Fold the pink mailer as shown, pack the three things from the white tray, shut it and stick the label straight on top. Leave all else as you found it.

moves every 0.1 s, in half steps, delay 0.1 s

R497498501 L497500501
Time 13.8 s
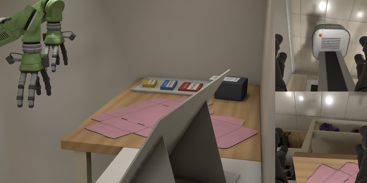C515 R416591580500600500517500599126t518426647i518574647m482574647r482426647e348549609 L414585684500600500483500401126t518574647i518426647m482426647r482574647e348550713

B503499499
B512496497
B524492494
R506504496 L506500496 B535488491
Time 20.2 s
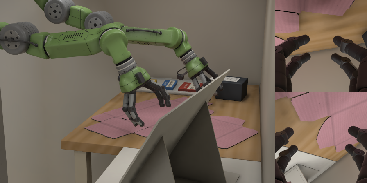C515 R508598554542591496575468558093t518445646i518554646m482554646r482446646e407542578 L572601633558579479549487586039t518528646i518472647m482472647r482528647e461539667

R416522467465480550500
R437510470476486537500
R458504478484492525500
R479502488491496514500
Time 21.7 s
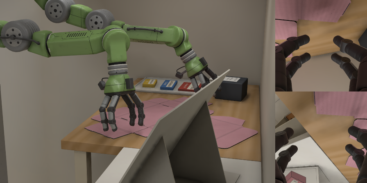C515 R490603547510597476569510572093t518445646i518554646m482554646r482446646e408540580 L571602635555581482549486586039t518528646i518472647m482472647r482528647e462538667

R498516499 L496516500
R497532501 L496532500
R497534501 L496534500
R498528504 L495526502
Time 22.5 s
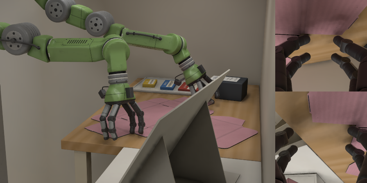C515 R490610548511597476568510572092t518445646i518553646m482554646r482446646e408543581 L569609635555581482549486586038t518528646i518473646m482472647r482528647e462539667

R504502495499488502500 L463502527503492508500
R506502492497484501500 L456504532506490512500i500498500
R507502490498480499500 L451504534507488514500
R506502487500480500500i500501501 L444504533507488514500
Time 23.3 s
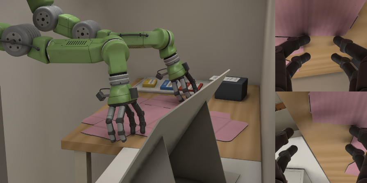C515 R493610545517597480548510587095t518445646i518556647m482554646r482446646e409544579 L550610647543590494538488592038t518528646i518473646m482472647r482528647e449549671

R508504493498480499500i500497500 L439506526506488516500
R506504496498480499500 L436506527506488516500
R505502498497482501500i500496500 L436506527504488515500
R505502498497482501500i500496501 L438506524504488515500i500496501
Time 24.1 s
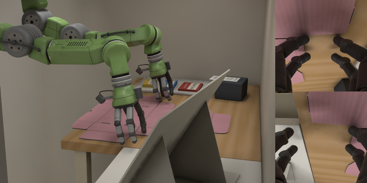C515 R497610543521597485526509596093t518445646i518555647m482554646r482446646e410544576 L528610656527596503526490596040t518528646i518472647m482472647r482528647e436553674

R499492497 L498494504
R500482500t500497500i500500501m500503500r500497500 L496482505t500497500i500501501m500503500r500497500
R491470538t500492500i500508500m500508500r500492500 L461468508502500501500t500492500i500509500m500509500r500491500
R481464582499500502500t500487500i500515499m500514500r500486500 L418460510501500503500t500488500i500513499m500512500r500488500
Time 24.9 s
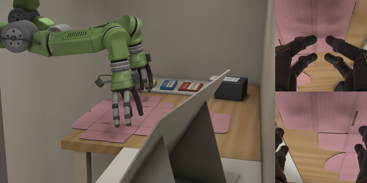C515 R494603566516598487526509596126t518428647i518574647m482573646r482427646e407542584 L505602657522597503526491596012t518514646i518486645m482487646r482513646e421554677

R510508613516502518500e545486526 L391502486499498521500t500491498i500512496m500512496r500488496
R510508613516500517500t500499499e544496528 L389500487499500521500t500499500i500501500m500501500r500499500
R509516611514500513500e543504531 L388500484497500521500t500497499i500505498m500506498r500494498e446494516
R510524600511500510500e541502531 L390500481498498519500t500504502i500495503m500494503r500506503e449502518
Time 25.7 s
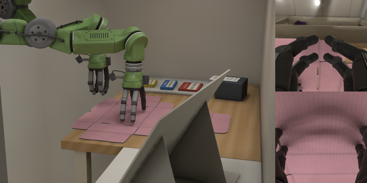C515 R497611601500600500526500597126t518426646i518574647m482574647r482426647e420540595 L460603646502600501526499597010t518513647i518487646m482487647r482513647e395552685

R497516496 L439508465498500504500
R496514498
Ri500499500
Rt500501501
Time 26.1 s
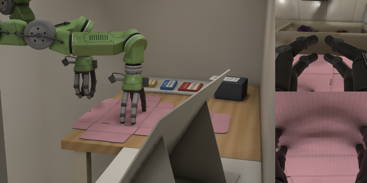C515 R497612601501600500526500597126t519425646i518575646m482574646r482425646e421541595 L450605640501600500526500597010t518513646i518487647m482487647r482513647e391551688

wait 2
Ri500499501
Rt500502501r500502501
L501502498
L502502496
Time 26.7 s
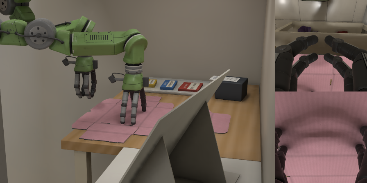C515 R497612601501600500526500597126t519425647i518575646m482574646r482425646e421541595 L450605640500600500526500597010t518513646i518487647m482487647r482513647e391551688

Rt499502501i500498501
L501500498
hold
hold
Rt500503500
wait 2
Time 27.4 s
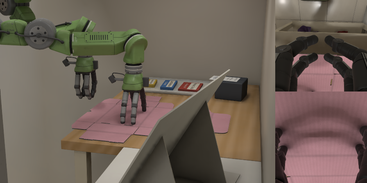C515 R497612601501600500526500597126t518425647i518575647m482574646r482426647e421541595 L451605640500600500526500597010t518513646i518487647m482487647r482513647e391552687

Rr500502501
R496514498i500497501m500499501 L500508500
R496518498t499503502 L502528501
L504542502
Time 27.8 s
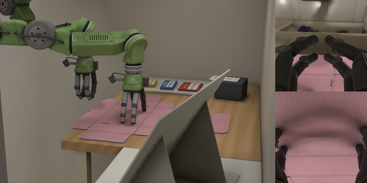C515 R497612601501600500526500597126t519426646i518575647m482574647r482425647e421541595 L451606640500600500526500597010t518513646i518487647m482487647r482513647e391552687

Rr500503501 L506544501
Rm500499500 L508536497
L512524494
L514514493
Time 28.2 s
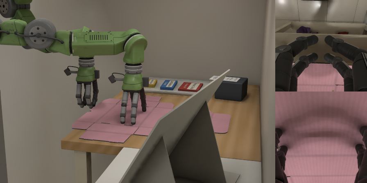C515 R497612601501600500526500597126t518425646i518574647m482574647r482426646e421541595 L452615640500600500526500597010t518513646i518487647m482487647r482513647e392555687

Rt500504501 L516504494
Rm500498500 L515496496
Ri500497501 L513486495
Rt500504502r500503501 L512474494
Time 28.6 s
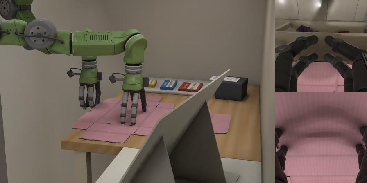C515 R497612601501600500526500597126t518426646i518575646m482574646r482426646e421541595 L455616639500600500526500597010t518513646i518487647m482487647r482514647e394556685

Ri500496501 L512466494
L517460493m500499500r500499499
Rm500499501 L522456491
Rr500504501 L525454490
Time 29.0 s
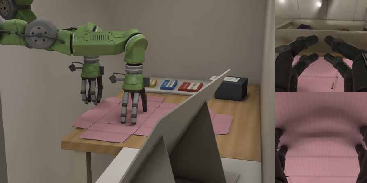C515 R498612601501600499526500596126t518426647i518574646m482574646r482426646e421541595 L457609638500600500526500597010t518513646i518487647m482487647r482513647e395554684

L527458491
Rm500499501 L531462490
Ri500496502 L536468489
L539476488
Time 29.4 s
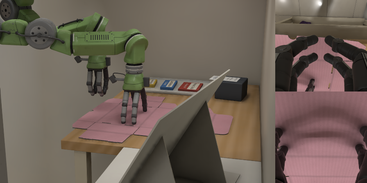C515 R498612601501600499526500596126t518426647i518574646m482574647r482427646e421541595 L464600636500600500526500597010t518513646i518487647m482487647r482513646e401550681

L542482487
L543492485
Rr500502502 L544504486
L544516488
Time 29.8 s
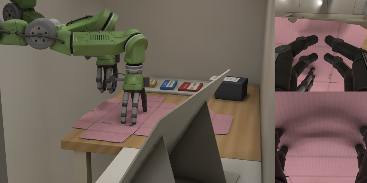C515 R498612601501600500526500596126t519426647i518574646m482574647r482427646e421541595 L473598634499600500526500597010t518513646i518487647m482487647r482513646e409548676

R492520498i500495502 L544524488
Rr500502501 L539530488
L532534489
Rt499504501 L522532491
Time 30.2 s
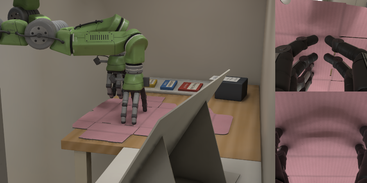C515 R498612601501600500526500597126t519426647i518574646m482574647r482426647e421541595 L482603631499600500526500597010t518513646i518487647m482487647r482513646e416549672

L513526495
Rr500502500 L508516497
L503508499
L496496500
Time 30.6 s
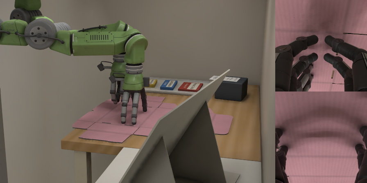C515 R498612601501600500526500596126t518426646i518574646m482574647r482426647e421541595 L485608631500600500526500597010t518513646i518487647m482487647r482513646e419551670

L488480503
L477466507
L464462510
L452468513
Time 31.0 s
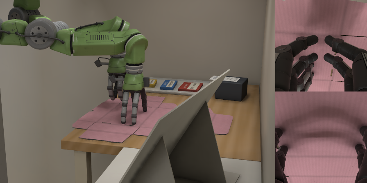C515 R498612601501600500526500596126t518426646i518574646m482574647r482426646e421541595 L481603632500600500526500597010t518513646i518487647m482487647r482513646e417550671

L440482518
L439498535491500505500
Rt500504502 L446512563471502510500
L461522586455502516500
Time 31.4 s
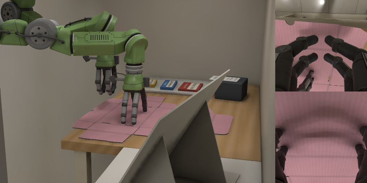C515 R498612601501600500526500596126t518426646i518574646m482574647r482426646e421541595 L469600637499600494526506596010t518513646i518487647m482487647r482513646e406549678

Rr500501501 L480528593447500519500
R500500500500500500500i500495502 L500500500500500500500
hold
Rm500501500
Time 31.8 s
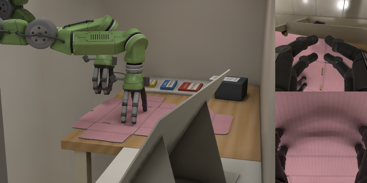C515 R498612602501600499527500596126t518428648i518572647m482573647r482426647e421541595 L466602644495597478527522594010t518513646i518487647m482487647r482513646e397551685

Rm500501499r500500499
Rt500501500i500498501r500499500
hold
R499504497t500499499i500499501r500499500 L503500499 B499500500
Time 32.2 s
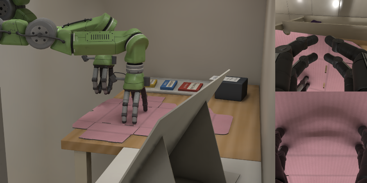C515 R498612601501600500526500596126t518429648i518572648m482574646r482426647e421541595 L466602644495598481526520594010t518513646i518487647m482487647r482513646e398551684

R505504494 L509500495 B496500500
R512504493t500499499i500499500 L512500493 B492500500
R514502493i500499500 L514498493 B489500500
R514502493t500498500i500500499 L515498496 B489500500
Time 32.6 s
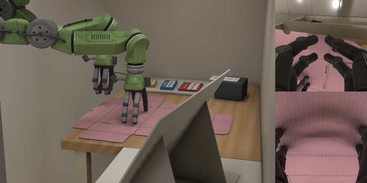C515 R498612601501600500526500596126t519428647i518572647m482574646r482426647e421540595 L466602644495598481526520594010t518513646i518487647m482487647r482513646e398551684

R512502494r500501500 L515498496 B491500500
R508502497t500499500 B495500500
R504502497i500500501 L504500497
Ri500501501
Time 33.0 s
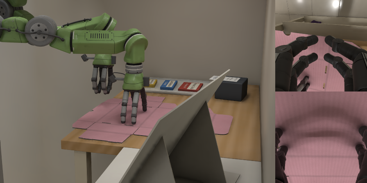C515 R498612601501600500526500596126t518426647i518573647m482574646r482426647e421539596 L466602644495598481526520594010t518513646i518487647m482487647r482513646e398551683

Ri500501500
hold
hold
L488504497503500495500
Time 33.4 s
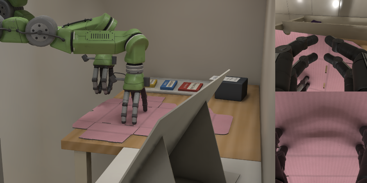C515 R498612601501600500526500597126t518426646i518574647m482574646r482426647e421539596 L466602644495598481526520594010t518513646i518487647m482487647r482513646e398551683

R498508499e502510501 L477508493505498489500e488504503
R498510499 L470510493506498487500
R496512500 L471510495505498485500
R494512499500498500500m500499501 L474510494505498485500
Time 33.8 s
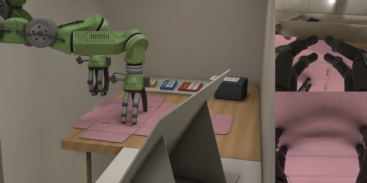C515 R498612601501600500526500597126t519425646i518574646m482574646r482426646e421540596 L462603643503599484527515595010t518513646i518487647m482487647r482513646e393552685

R491512500i500499500 L475512492504498486500
R488512501500496500500 L473510492504500486500
R487512500500494500500 L472510493506500487500
R485512499t500501501 L472510493504498486500
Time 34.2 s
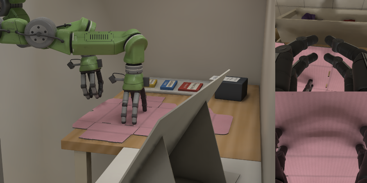C515 R498612601502600500524500597126t518425646i518575646m482575646r482426646e420540596 L457606641513598488527508596010t518513646i518487647m482487647r482513646e385554689

R485512499501496503500 L472510493504498486500
R487516500501496503500i500498501 L473510492506498487500
R489522499t500502501m500498501 L475510492506498487500
Ri500497502 L485504495
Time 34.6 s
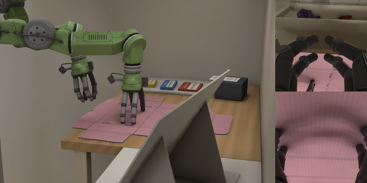C515 R496612601501600499522500597126t518425646i518575646m482575646r482425646e419541596 L452608640522597493526501597010t518513646i518487647m482487647r482513646e380555694

Rt500503501e495520497 Le497528505
Rm500497501r500502501 Le500528500
Rt501503501i500496502 L501500498500500500500
hold
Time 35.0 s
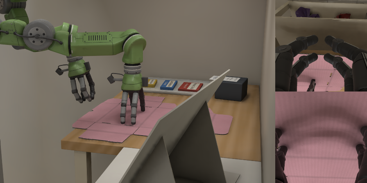C515 R496612601501600500522500597126t518425646i518576646m482575646r482425646e419542596 L450608640525597493526500597010t518513646i518487647m482487647r482513646e379557696

Rt501504501m500497501 L502504501499502497500
Ri500495501 L514526504496506489500
L528548507492508479500
Rm500496502 L524552505493506477500
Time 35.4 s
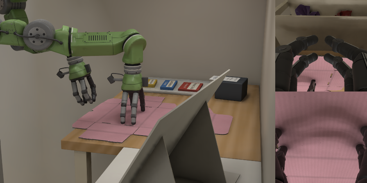C515 R496612601501600500522500598126t518425646i518575646m482575646r482425646e419542596 L453612640529595491528500596010t518513646i518487647m482487647r482513646e378559697

Rt501505502i500494502r500503501 L513540500495502482500
L508522497
Ri500494503r500503502 L511508496
Rt501506503 L513498495
